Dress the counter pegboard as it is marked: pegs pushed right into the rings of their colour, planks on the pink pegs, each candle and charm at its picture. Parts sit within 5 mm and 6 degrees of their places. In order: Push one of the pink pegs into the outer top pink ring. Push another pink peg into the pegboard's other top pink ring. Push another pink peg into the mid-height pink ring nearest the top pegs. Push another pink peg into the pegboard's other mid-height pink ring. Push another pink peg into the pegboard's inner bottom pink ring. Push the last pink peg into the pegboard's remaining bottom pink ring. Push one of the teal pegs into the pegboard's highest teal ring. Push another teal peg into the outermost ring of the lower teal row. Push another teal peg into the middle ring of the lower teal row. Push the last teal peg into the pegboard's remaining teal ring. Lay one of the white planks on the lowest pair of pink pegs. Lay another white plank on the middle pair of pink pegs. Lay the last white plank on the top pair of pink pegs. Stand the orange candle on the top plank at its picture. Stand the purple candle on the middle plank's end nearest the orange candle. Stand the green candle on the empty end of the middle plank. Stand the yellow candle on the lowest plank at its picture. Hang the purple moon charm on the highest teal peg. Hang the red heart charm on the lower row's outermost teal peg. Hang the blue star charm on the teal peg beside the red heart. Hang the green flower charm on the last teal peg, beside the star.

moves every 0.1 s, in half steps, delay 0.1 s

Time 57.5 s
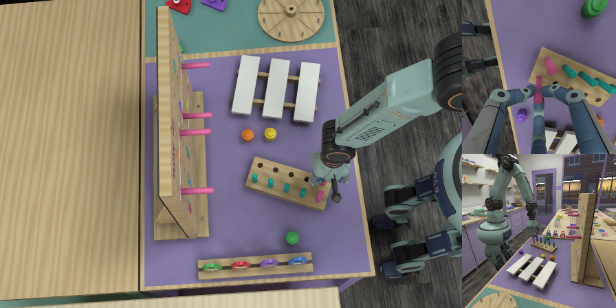C570 R539818351501600500411501545007t500487645i509506643m491505644e578679346

R494446505503498516500
R484460509505498531500
R470474521509498542500
R455484532509498549500
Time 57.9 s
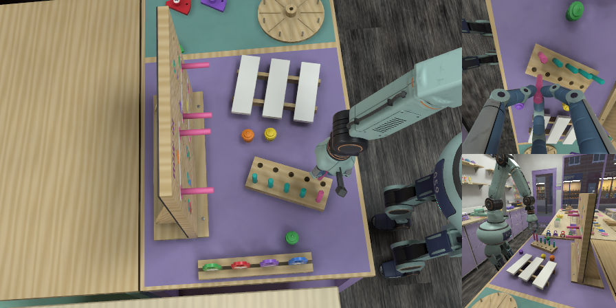C570 R537807352489599502411489545007t500487645i509506643m490505644e589671345

R441492538506500552500
R430502543505502553500
R422510551502502552500
R416518552500502553500
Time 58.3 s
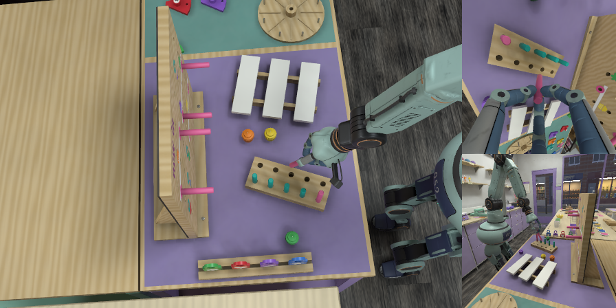C570 R524805360453588508422455543007t500487645i509506643m490505644e589671348

R412522552497502554500
R413524549495502555500
R415526546494500554500
R417526545494498554500
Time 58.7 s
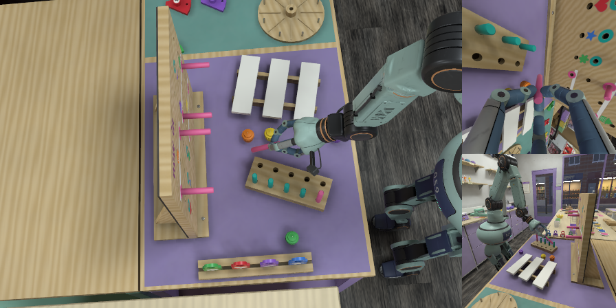C570 R504808371423563507446429545007t500487645i509506643m490505644e573685358

R419526540492496554500
R424526535494494554500
R433522527495492551500
R443518520495492546500
